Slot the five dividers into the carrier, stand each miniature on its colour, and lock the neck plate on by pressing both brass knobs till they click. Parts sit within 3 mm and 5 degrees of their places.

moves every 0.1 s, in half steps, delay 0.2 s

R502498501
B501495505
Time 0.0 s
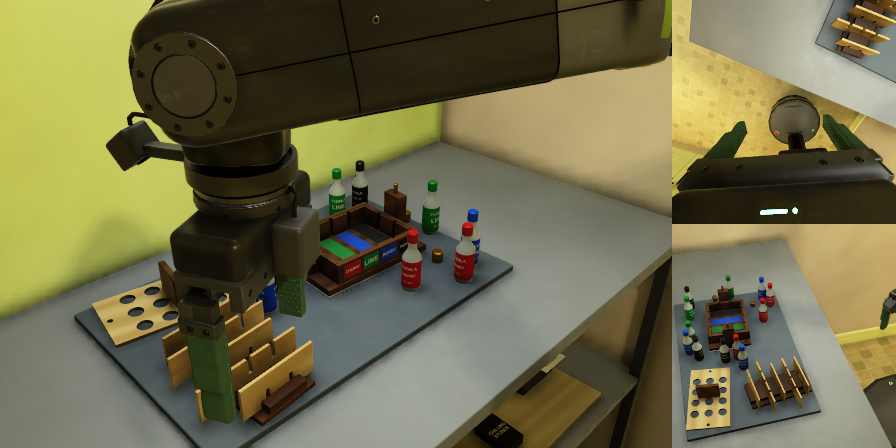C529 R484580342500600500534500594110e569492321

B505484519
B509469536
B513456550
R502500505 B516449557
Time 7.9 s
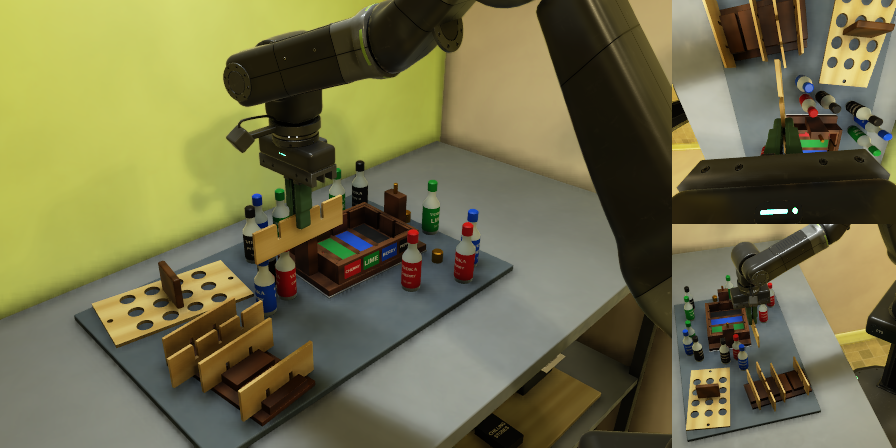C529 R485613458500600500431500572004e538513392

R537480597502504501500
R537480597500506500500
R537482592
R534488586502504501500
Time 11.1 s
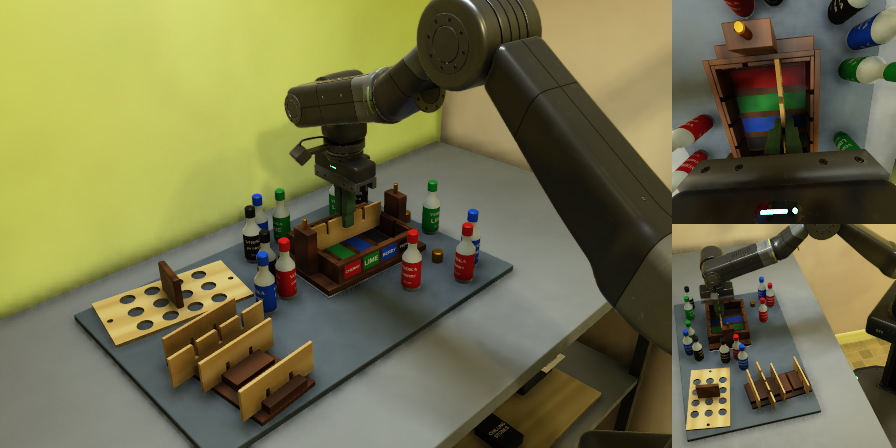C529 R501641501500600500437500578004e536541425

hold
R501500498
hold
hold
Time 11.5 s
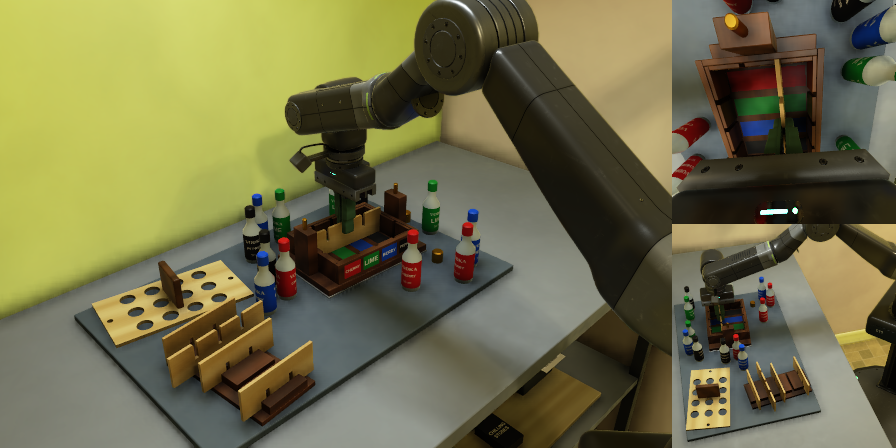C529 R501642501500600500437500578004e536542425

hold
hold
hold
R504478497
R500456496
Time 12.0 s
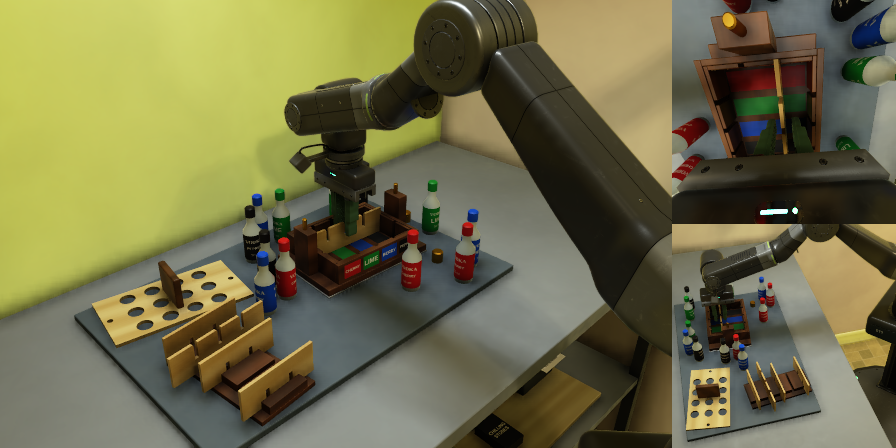C529 R501642501500600500437500578022e536542425

R493432483
R482420466500498500500
R469428443500496500500
R458446426500494500500
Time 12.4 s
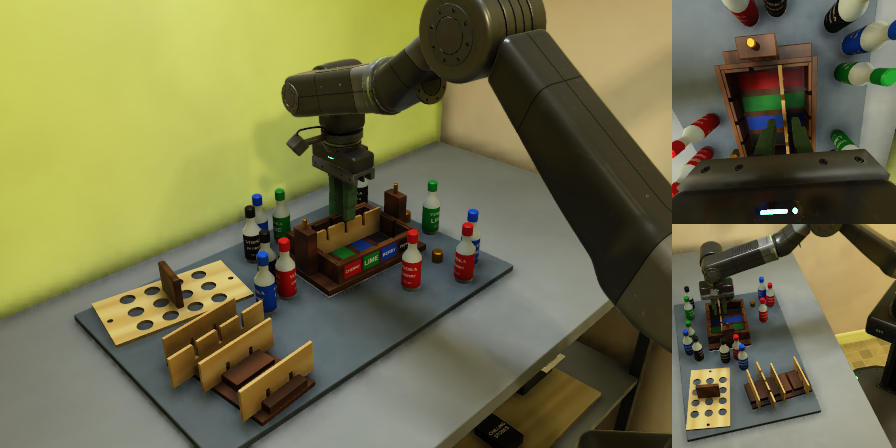C529 R499630497500600500437500577022e537535420

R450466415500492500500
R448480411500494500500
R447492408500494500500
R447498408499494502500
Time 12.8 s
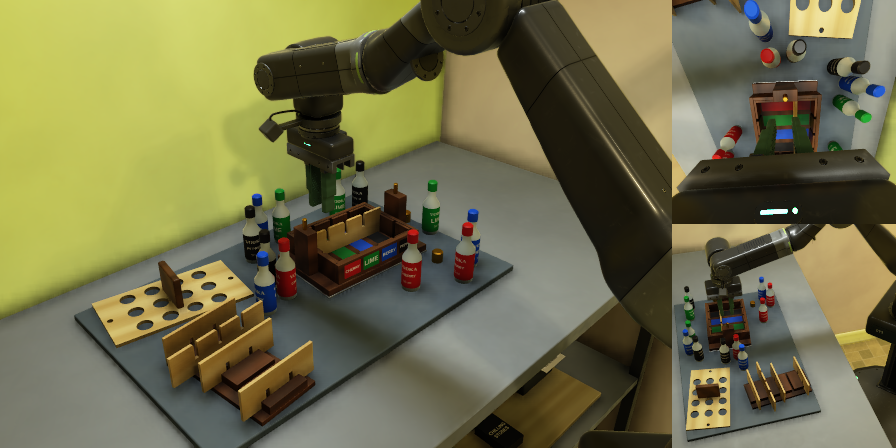C529 R488622480500600500433500574022e535526409

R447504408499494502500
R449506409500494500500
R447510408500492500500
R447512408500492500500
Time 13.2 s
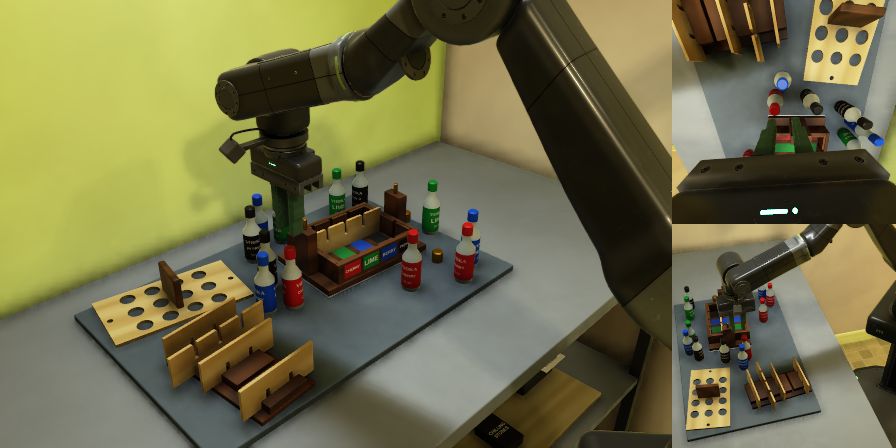C529 R476623461500600500430500571022e530522398

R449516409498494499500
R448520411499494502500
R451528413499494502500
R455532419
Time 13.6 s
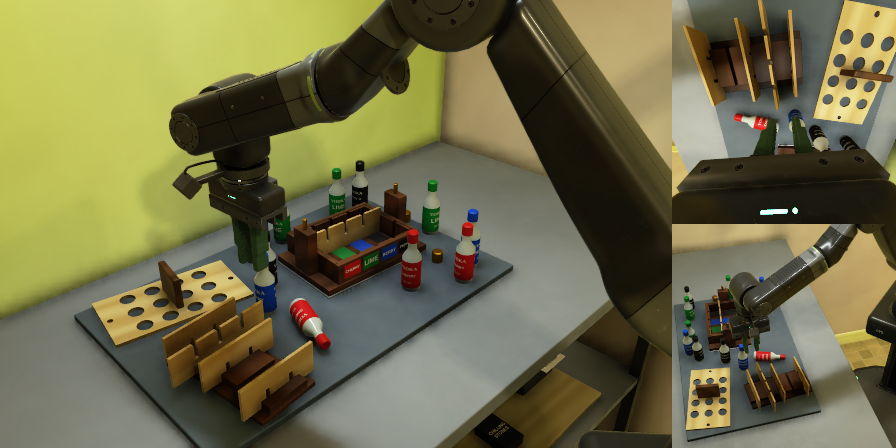C529 R464627442500600500426500567022e525521388

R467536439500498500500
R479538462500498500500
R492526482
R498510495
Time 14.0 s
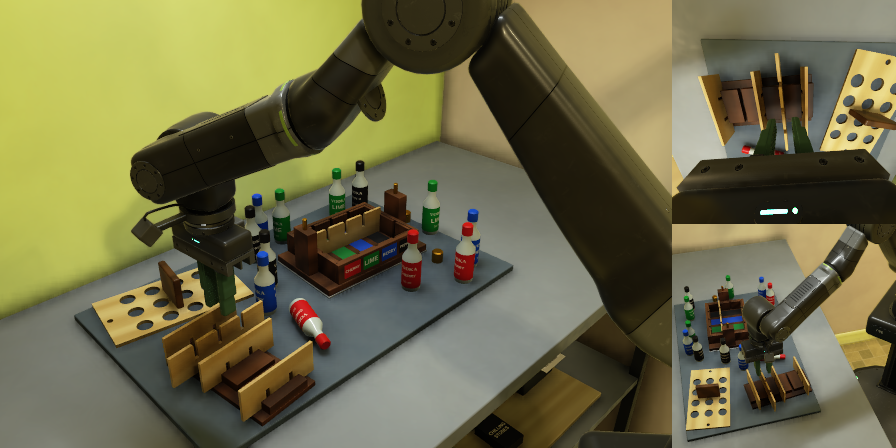C529 R456635429500600500424500566022e519524383

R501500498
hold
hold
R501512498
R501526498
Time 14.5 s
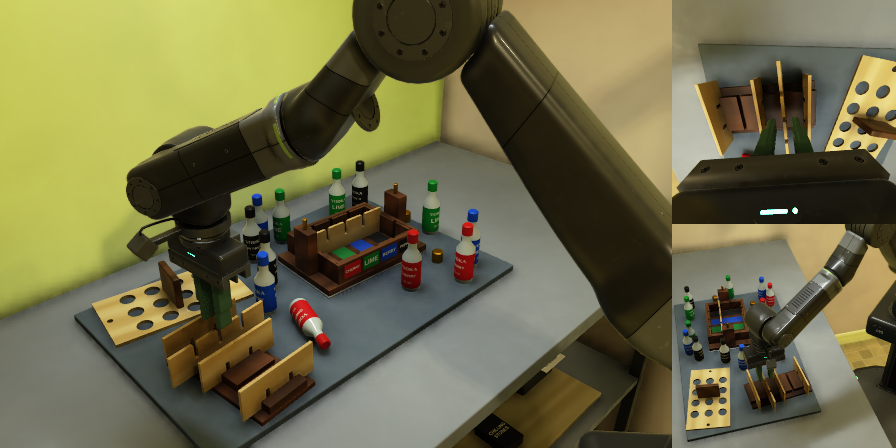C529 R456636428500600500424500566022e518525383

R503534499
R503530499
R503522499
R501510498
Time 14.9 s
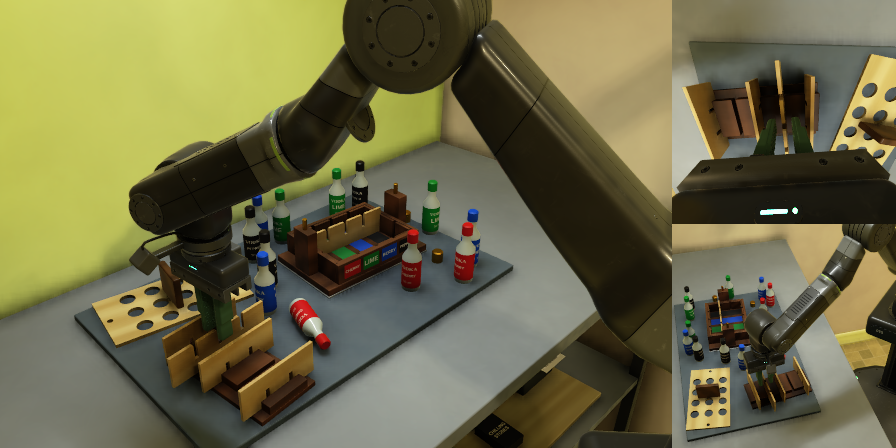C529 R456642428500600500424500566022e516527384

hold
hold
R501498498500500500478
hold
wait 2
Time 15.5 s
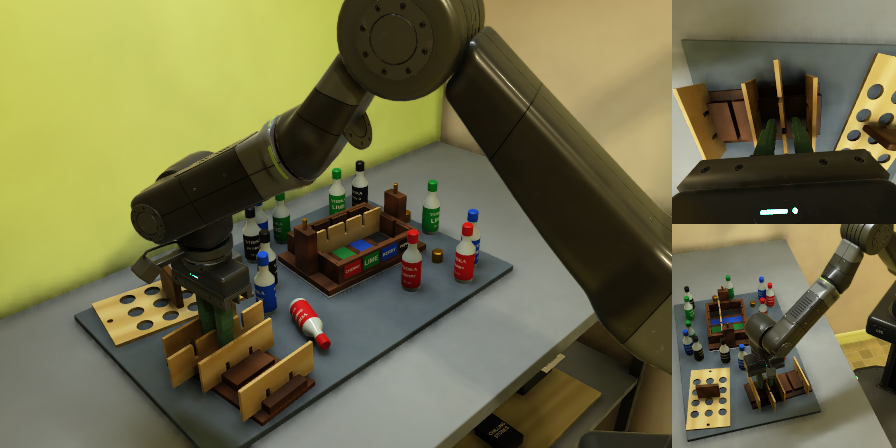C529 R455644428500600500424500566022e515529384

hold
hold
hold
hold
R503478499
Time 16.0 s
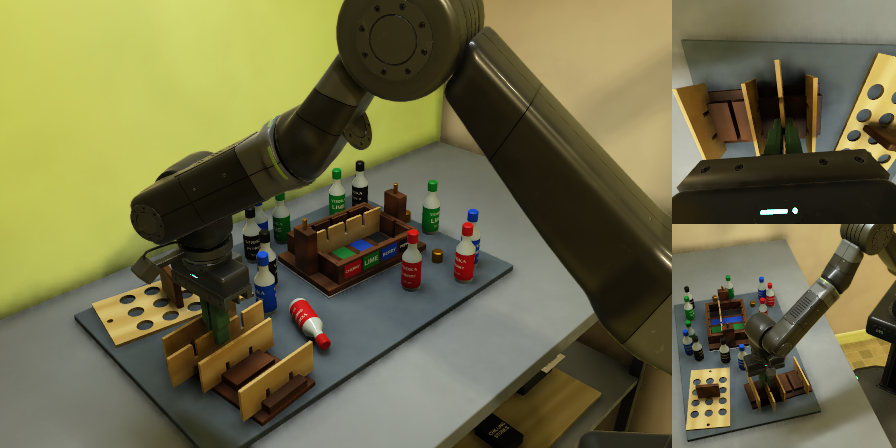C529 R455644428500600500424500566004e515529384

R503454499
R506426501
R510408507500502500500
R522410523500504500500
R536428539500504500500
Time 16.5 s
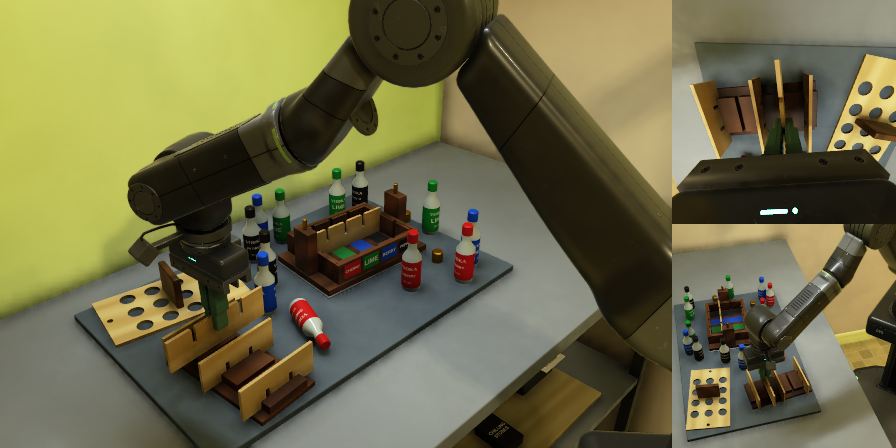C529 R456633429500600500425500566004e520522382

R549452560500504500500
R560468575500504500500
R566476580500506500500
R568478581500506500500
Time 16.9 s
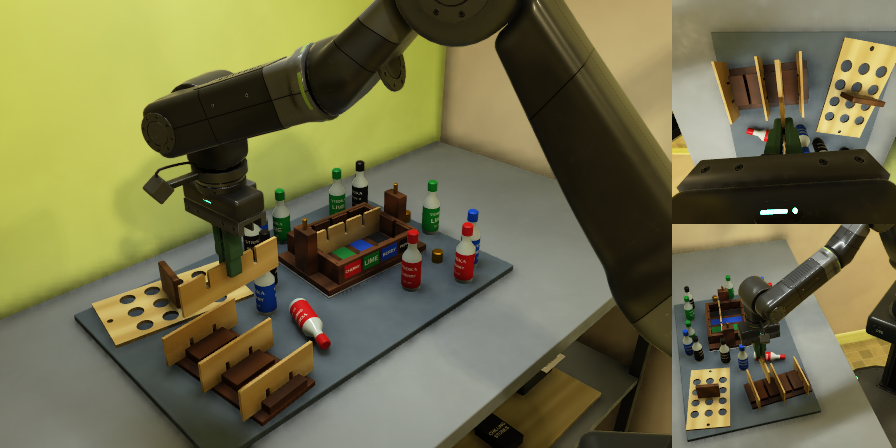C529 R464619439500600500427500568004e528517387

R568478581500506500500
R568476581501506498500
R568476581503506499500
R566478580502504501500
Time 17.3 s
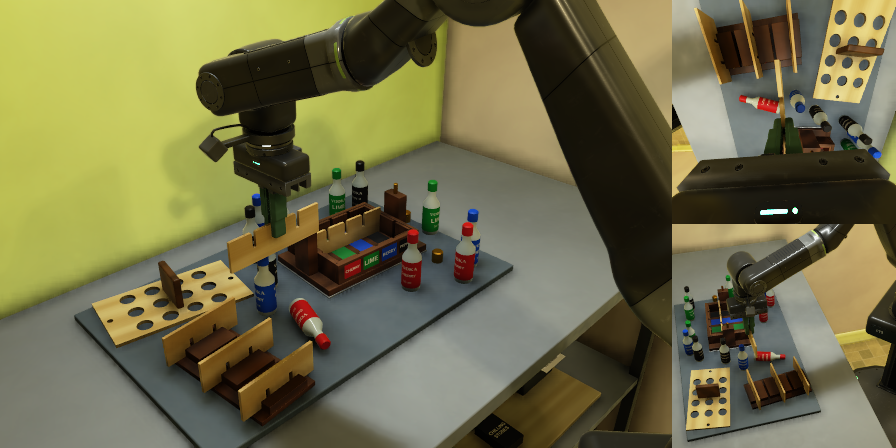C529 R479615457500600499430501571004e535516395

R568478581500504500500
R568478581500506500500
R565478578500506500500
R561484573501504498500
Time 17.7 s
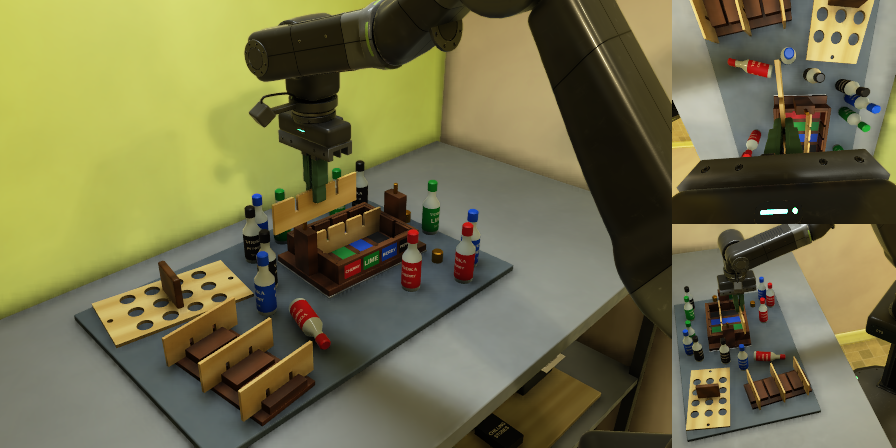C529 R491611473500600500432500573004e540517402

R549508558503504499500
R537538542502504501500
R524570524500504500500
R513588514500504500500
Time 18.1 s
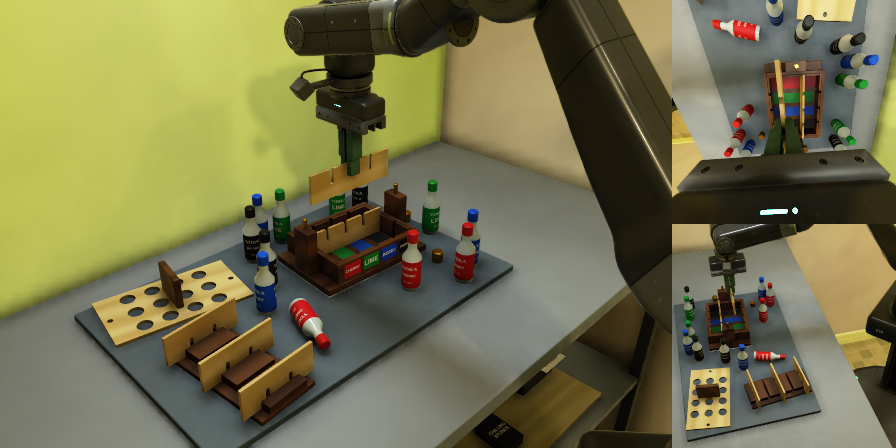C529 R504609489500600500435500576004e545520410

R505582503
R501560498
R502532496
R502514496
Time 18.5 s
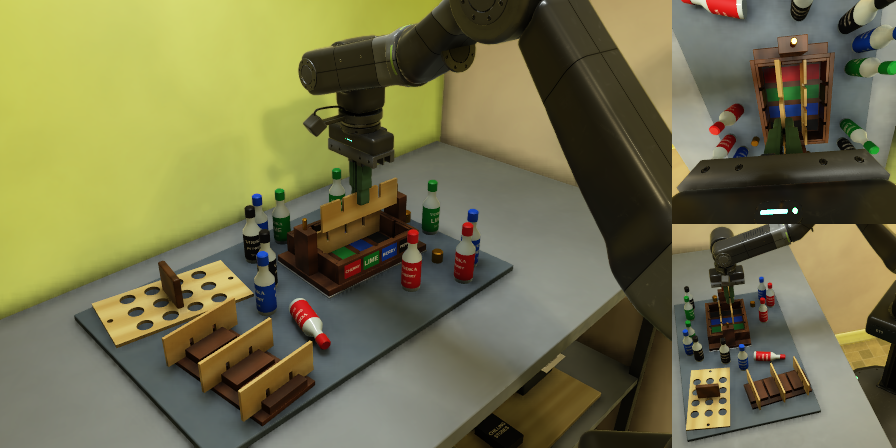C529 R507627493500600499437500578004e542528417

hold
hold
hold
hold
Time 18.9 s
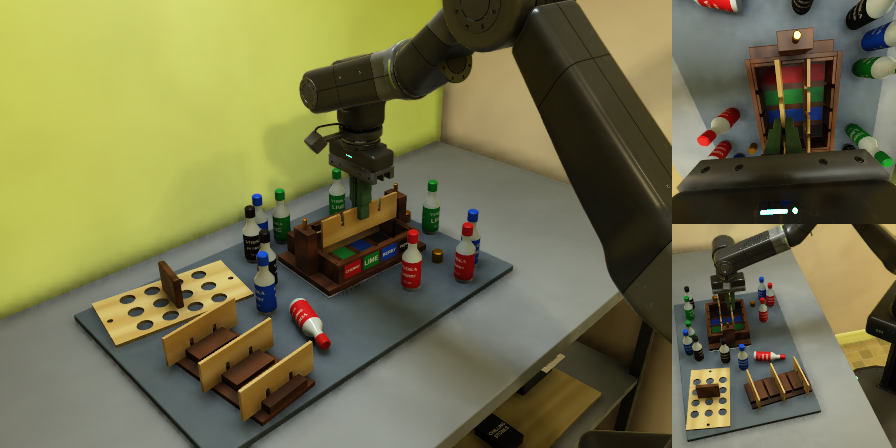C529 R507631493500600500437500577004e542529418

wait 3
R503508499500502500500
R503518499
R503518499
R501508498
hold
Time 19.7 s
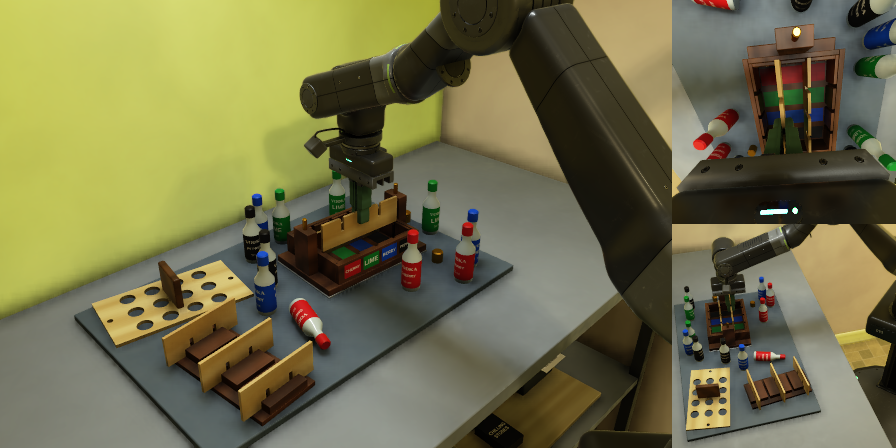C529 R507634493500600499437500578004e541530419

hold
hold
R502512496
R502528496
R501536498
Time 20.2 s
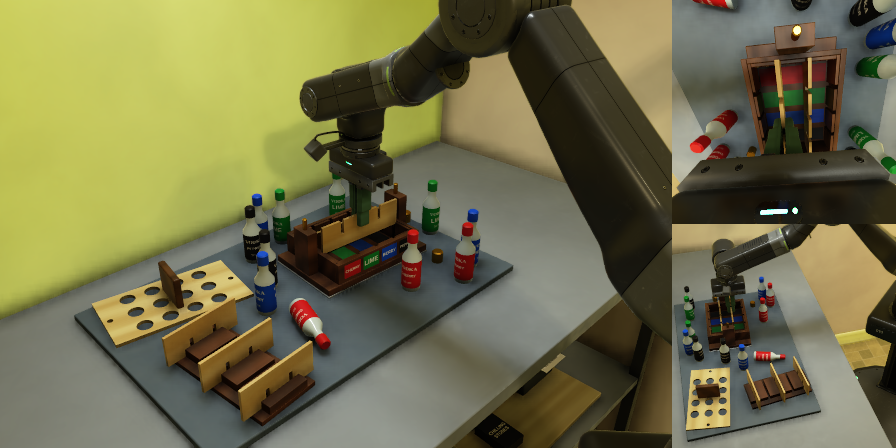C529 R507635493500600500437500578004e541531419

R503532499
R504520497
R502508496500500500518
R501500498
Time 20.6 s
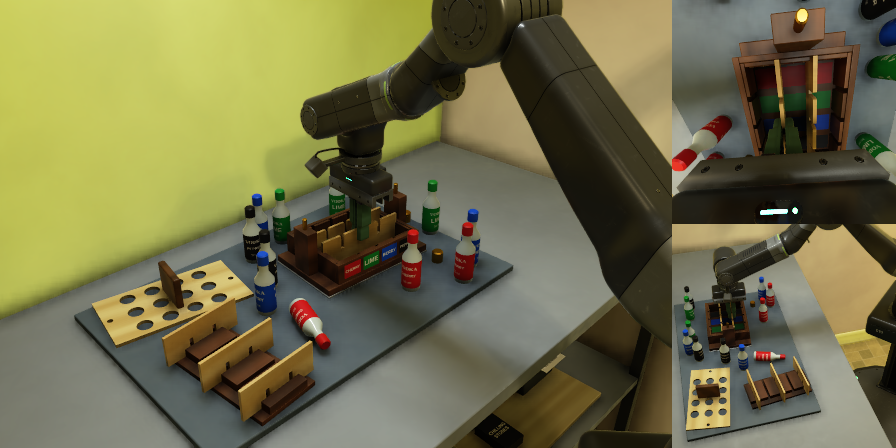C529 R507642493500600499437500578004e540533421

R501500498
hold
hold
hold
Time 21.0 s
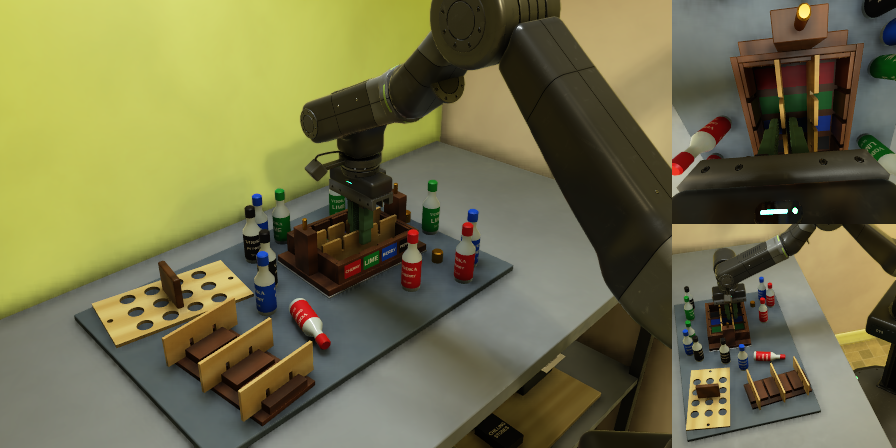C529 R507643493500600499437501578022e540534421

hold
hold
R501480498
R500458496
R488436484503498499500
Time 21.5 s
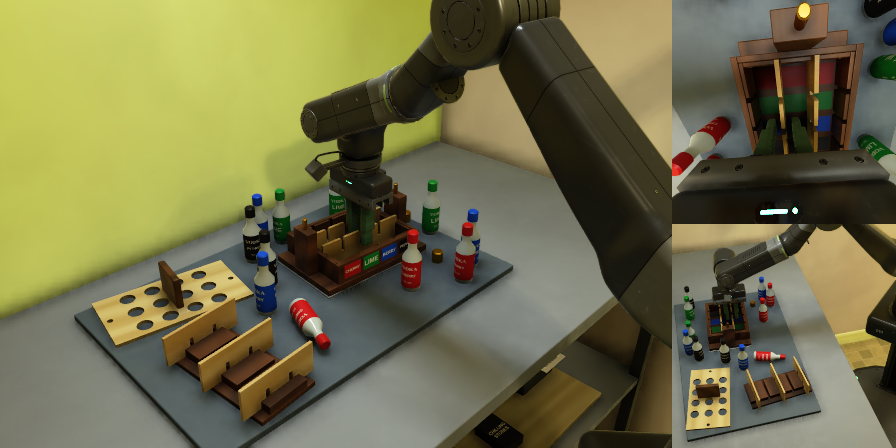C529 R507642493500600499437501578022e540533421

R473428470
R456436451502496496500
R444452439502494496500
R436466429502494496500
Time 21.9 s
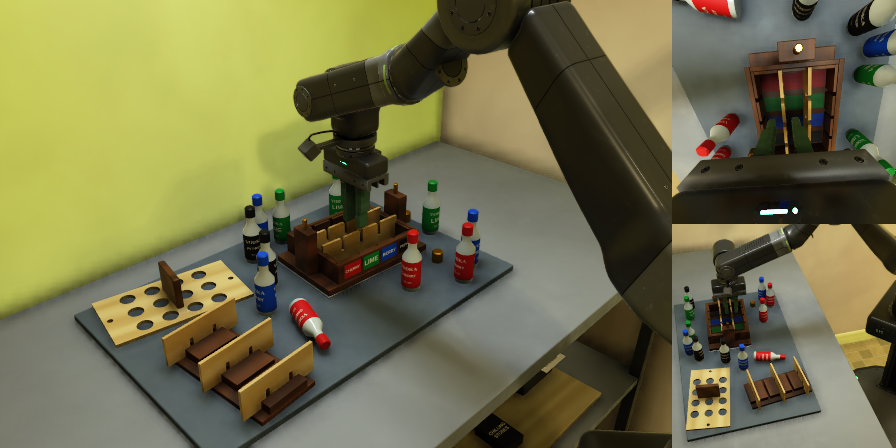C529 R503629489501600501437500577022e540526413

R432478428504494497500
R429486426504494497500
R429492426504494497500
R430498427502494496500
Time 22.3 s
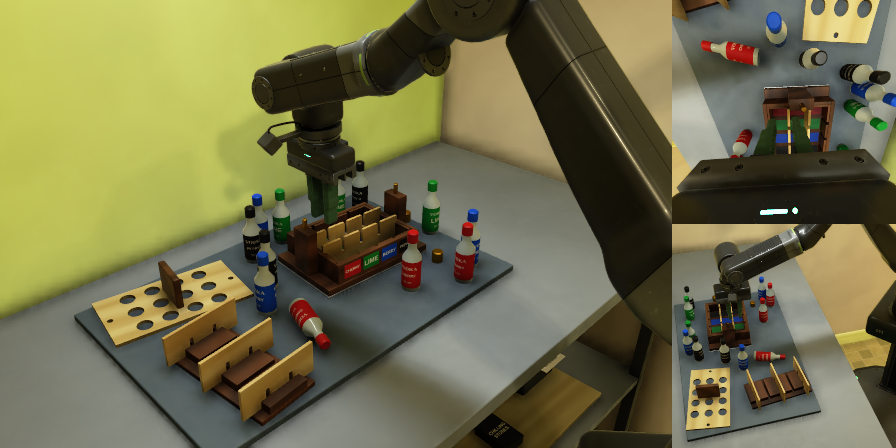C529 R488623474503600503433500574022e534523403

R430500427502494496500
R430504427503494499500
R430506427503494499500
R430512427504494497500
